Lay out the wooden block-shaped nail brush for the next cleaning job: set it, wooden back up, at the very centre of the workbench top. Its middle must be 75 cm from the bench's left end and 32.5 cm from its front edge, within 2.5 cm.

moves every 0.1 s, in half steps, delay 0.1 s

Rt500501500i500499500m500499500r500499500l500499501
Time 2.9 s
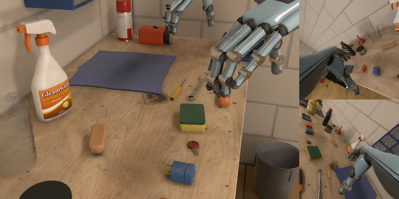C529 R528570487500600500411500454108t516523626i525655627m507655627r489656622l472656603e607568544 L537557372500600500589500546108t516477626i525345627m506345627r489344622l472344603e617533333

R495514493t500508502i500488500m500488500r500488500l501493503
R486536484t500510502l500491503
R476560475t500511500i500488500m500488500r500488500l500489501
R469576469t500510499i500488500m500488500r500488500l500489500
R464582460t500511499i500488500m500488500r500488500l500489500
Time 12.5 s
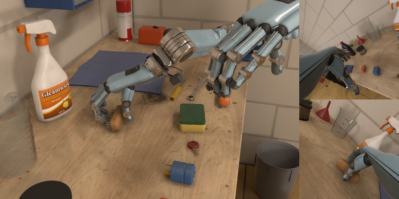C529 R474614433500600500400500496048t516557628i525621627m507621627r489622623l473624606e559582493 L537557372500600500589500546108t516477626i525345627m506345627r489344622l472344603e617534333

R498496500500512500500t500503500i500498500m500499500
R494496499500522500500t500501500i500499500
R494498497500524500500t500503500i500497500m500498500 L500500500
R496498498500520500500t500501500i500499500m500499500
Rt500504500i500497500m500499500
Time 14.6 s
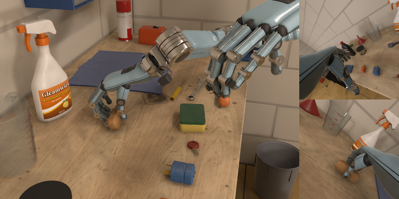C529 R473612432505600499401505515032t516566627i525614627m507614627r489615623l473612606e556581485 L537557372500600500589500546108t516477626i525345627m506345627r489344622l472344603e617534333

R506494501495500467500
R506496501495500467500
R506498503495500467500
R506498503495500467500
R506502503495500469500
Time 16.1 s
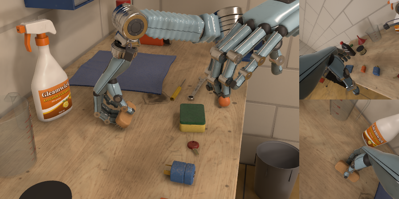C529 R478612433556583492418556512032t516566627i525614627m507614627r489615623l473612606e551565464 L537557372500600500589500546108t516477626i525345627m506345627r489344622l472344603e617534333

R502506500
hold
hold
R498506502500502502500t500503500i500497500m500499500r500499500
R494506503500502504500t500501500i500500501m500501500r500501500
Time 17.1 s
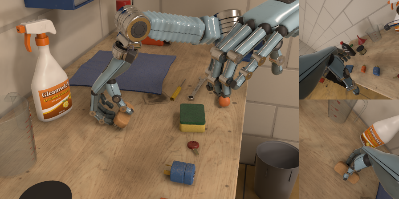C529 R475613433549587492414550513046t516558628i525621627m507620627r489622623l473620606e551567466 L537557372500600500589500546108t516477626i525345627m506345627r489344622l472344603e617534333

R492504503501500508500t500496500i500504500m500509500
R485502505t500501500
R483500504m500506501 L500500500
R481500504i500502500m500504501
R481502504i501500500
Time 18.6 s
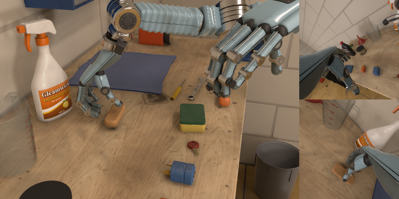C529 R468607435546589493412546513054t516555628i525625627m506625627r489625623l473628606e551558458 L537557372500600500589500546108t516477626i525345627m506345627r489344622l472344603e617534333

R512458497501500508500
R522450498503498512500
R532446497502496518500e502524575
R543448494504496524500
R549450493503496526500
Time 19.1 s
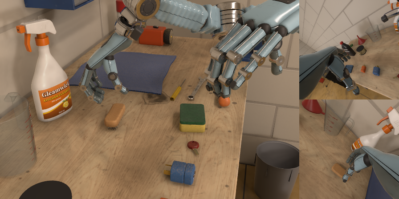C529 R472596434533594496407534512055t516554628i525625627m506625627r489625623l473628606e551563471 L537557372500600500589500546108t516477626i525345627m506345627r489344622l472344603e617534333

R549456491502496522500
R547462493502496516500
R533474495501498508500
hold
R502498498
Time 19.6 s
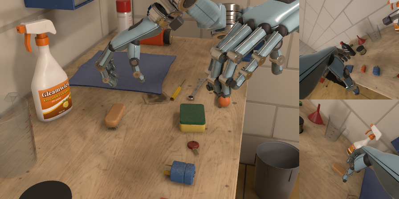C529 R483586433517599498402517510055t516554628i525625627m506625627r489625623l473628606e553567485 L537557372500600500589500546108t516477626i525345627m506345627r489344622l472344603e617534333

hold
hold
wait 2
R500498498
hold
hold
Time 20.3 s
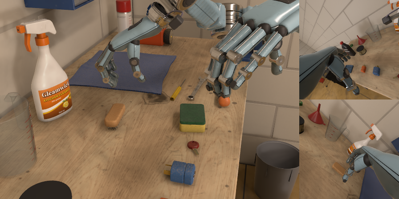C529 R483586432518598498402518510055t516554628i525625627m506625627r489625623l473628606e553567484 L537557372500600500589500546108t516477626i525345627m506345627r489344622l472344603e617534333

hold
hold
hold
hold
hold
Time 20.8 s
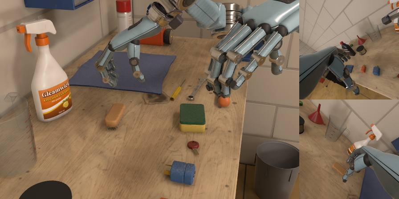C529 R482586432518598498402518510055t516554628i525625627m506625627r489625623l473628606e553567484 L537557372500600500589500546108t516477626i525345627m506345627r489344622l472344603e617534333

hold
hold
hold
hold
hold
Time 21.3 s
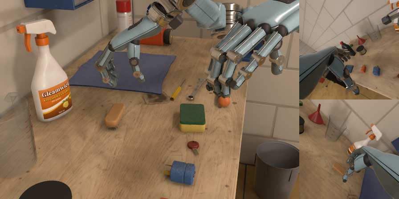C529 R482586432518598498402518510055t516554628i525625627m506625627r489625623l473628606e553567484 L537557372500600500589500546108t516477626i525345627m506345627r489344622l472344603e617534333

done
